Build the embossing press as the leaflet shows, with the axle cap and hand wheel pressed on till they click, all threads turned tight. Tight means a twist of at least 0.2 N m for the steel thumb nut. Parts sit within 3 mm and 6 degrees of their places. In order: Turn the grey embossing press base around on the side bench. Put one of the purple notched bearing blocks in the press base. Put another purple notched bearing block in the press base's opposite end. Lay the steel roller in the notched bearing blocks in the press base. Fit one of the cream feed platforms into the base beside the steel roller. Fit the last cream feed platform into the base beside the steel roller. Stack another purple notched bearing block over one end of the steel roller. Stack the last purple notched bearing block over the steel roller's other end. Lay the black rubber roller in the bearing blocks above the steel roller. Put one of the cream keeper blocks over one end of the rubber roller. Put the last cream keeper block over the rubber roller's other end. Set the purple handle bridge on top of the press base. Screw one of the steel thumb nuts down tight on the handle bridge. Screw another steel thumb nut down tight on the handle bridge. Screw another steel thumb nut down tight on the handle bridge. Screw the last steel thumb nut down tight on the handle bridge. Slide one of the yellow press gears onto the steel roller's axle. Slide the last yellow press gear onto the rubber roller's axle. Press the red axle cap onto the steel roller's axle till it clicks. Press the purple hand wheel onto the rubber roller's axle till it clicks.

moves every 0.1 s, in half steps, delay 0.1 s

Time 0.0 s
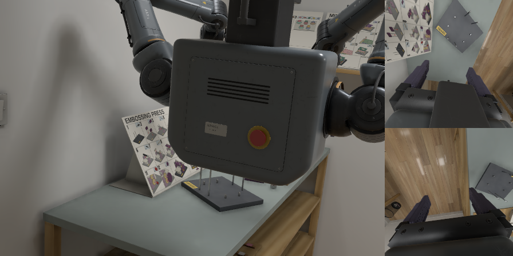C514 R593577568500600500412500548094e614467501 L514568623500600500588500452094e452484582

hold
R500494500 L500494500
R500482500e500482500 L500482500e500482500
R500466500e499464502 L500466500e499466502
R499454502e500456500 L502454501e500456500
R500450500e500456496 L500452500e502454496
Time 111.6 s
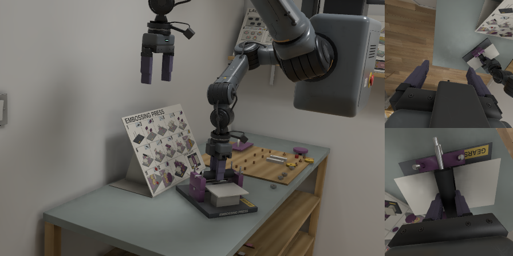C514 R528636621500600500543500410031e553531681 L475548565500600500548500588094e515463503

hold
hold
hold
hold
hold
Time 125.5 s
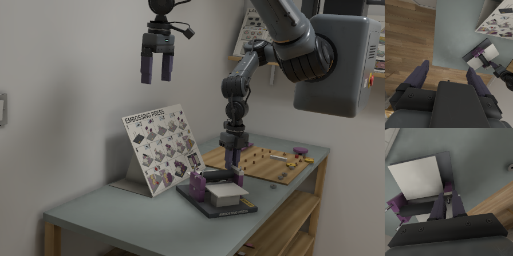C514 R543631636500600500590500543019e564529698 L475548565500600500548500588094e515463503

hold
hold
hold
hold
hold
R500470500
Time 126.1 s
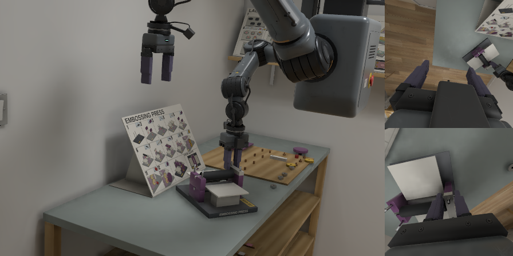C514 R543631636500600500590500543029e564529698 L475548565500600500548500588094e515463503

R502444505500500500540
R517444532500506500540e526454531
R536460562500514500540
R551484591500520500537
R561508608501524498500
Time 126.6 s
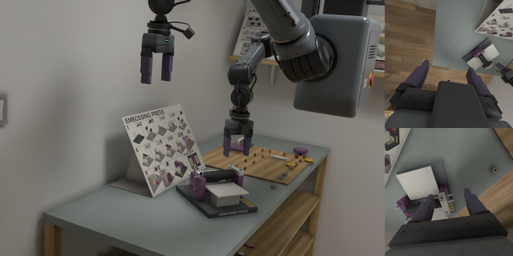C514 R548620645499600500593501537079e571521705 L474548565500600500548500588094e515463502

R566518613501526498500
R565518615500526500500e635498565
R565518615500526500500
R565518615500526500500
R566518613500526500500
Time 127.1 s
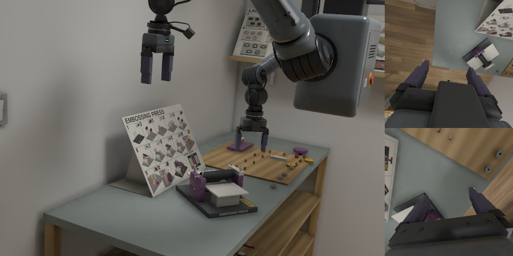C514 R566624677500600500599500513094e606521724 L475548565500600500548500588094e515463502

R565518615500526500500
R563518614500526500500
R565518615503526499500
R565518615503526499500
R565518615500526500500
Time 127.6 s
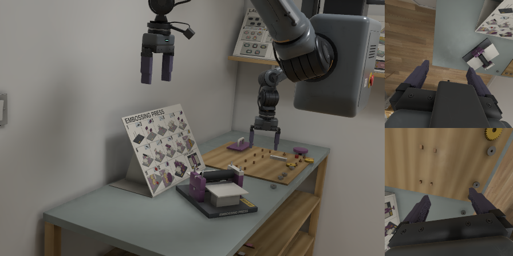C514 R584629708500600500599500488094e644524725 L475548565500600500548500588094e515463502

R565518615500526500500
R564518616502526501500
R562518616502526501500
R563518614501524498500
R555518601502522501500
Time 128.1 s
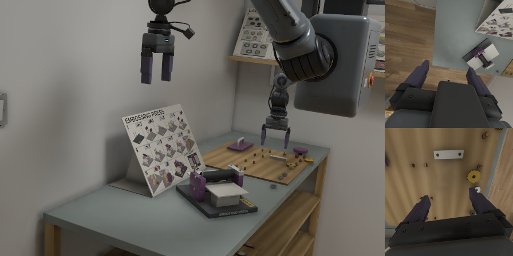C514 R603635740500600499593500464094e661525720 L475548565500600500548500588094e515463502

R546522584502520501500
R532532556501514498500
R515536531
R506524511502502501500
hold
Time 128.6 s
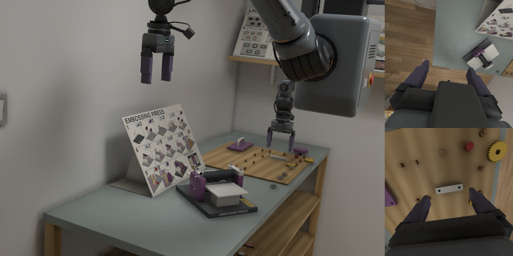C514 R612642757500600500588500453094e658526721 L474548565500600500548500588094e515463503

hold
hold
hold
hold
R500520500
R501540498
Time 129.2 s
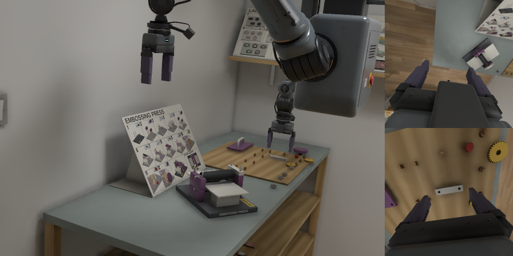C514 R612643757500600500588500452094e658526721 L475548565500600500548500588094e515463503

R499546497
R498540499
R500530500
R500522500500500500460
R500512500500500500460
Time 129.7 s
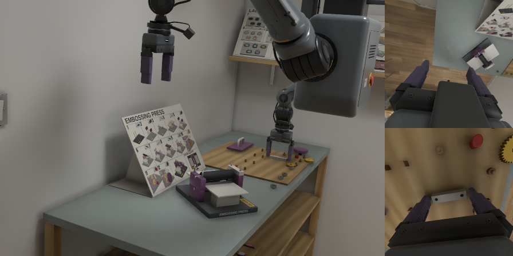C514 R612653757500600500588500452094e652529723 L475548565500600500548500588094e515463503

R500502500500500500460
hold
hold
R498500499500500500460
R498498499500500500490
